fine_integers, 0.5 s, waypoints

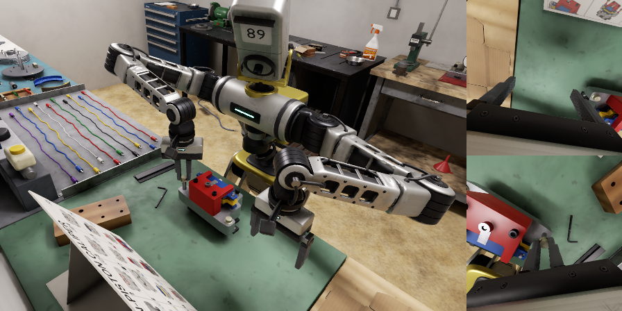R 314 -46 118, 0 0 -100, 70 -71 0, 17. L 349 310 148, 0 0 -100, -1 -100 0, 110. Base. Camera 747 505 664, -63 -54 -56, -67 74 6
31377,-4645,11846,-29043,-11912,26,1658,34945,30988,14757,-31370,144,62,11000,0,0,0

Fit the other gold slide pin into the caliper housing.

31366,-4647,8450,-29046,-11907,37,961,34959,30985,14749,-31370,146,65,11000,-23,0,0
